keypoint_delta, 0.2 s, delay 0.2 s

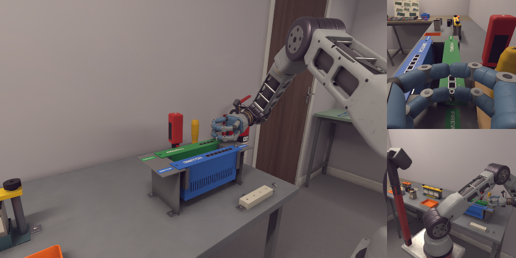R 84 214 721, -77 20 -61, -62 -2 78, 0, tips 18 -8 130, 18 5 130, -18 11 131, -18 -10 131. Base. Camera 377, 1 27 96, 100 -3 0

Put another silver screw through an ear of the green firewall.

R500500500516500480484499520t500487501i500516501m500509500r500490500 B500500500
